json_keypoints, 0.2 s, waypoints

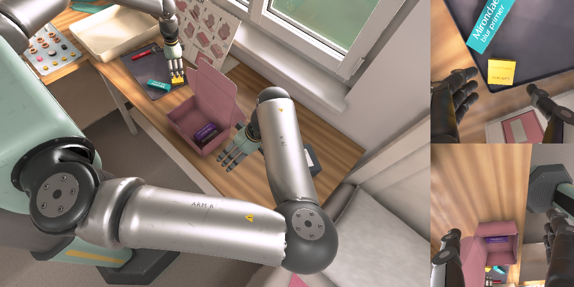R 483 -264 980, -2 21 -98, -100 0 2, 126, tips 0 -76 145, 23 74 147, 0 74 147, -23 74 147. L 634 285 865, 0 0 -100, 52 85 0, 76, tips 0 47 145, 23 -45 147, 0 -46 147, -23 -46 147. Base. Camera 148 -462 1696, 36 33 -87, 72 -69 3
{"right": {"points": [485.3, -289.1, 1096.9, 556.1, -263.9, 978.3, 410.1, -264.1, 980.9], "thumb": [0.0, -75.9, 145.2], "index": [23.0, 74.0, 146.6], "middle": [0.0, 73.7, 146.6], "ring": [-23.0, 74.3, 146.8]}, "left": {"points": [633.8, 284.9, 984.8, 658.9, 325.6, 864.7, 608.9, 243.8, 864.9], "thumb": [0.0, 47.4, 144.9], "index": [23.0, -45.2, 147.1], "middle": [0.0, -46.2, 146.9], "ring": [-23.0, -45.6, 146.8]}, "base": [0.0, 0.0, 0.000]}

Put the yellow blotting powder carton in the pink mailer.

{"right": {"points": [485.7, -288.9, 1096.9, 556.6, -263.7, 978.2, 410.5, -263.9, 980.9], "thumb": [0.0, -75.7, 145.3], "index": [23.0, 73.9, 146.7], "middle": [0.0, 73.4, 146.7], "ring": [-23.0, 73.5, 146.7]}, "left": {"points": [634.4, 286.1, 956.5, 660.2, 327.1, 836.6, 609.7, 244.8, 836.5], "thumb": [0.0, 47.8, 144.9], "index": [23.0, -45.5, 147.1], "middle": [0.0, -46.5, 146.9], "ring": [-23.0, -46.5, 146.8]}}
